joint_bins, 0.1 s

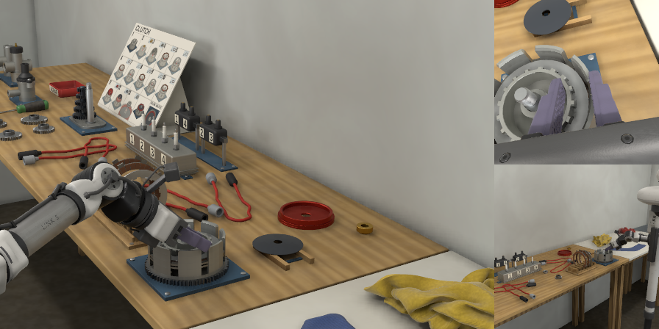R joints 82 74 -95 133 42 -54 -137, 748 -27 84, 76 23 -60, 29 -96 0, 27. Torso joints 653. Base. Camera 541 -1226 648, 22 92 -33, 97 -23 1

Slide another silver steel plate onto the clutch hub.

128 128 128 128 128 128 128 68 128 128 128 128
